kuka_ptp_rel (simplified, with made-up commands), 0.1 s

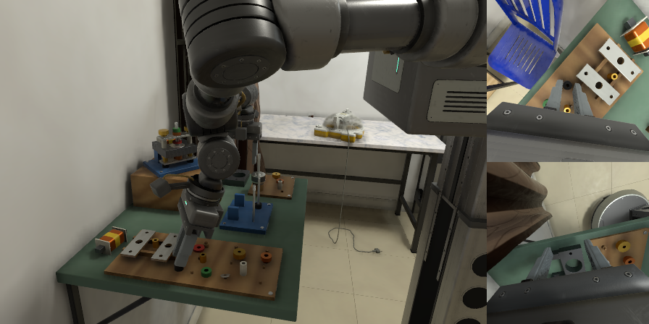R joints 94 33 -123 110 -60 -7 79, 465 -255 51, 0 0 -100, -99 10 0, 62. L joints 91 28 -124 107 -61 -29 10, 532 261 39, 33 14 -93, 39 -92 0, 21. Torso joints 805. Base. Camera 365 804 435, 9 -93 -35, -99 -10 2

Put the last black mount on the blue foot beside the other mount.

R: PTP_REL {A1 0.03, A2 0.05, A3 0.00, A4 0.05, A5 0.00, A6 0.00, A7 -0.01}
L: PTP_REL {A1 -0.37, A2 -0.11, A3 -0.02, A4 -0.33, A5 0.17, A6 -0.15, A7 -0.18}
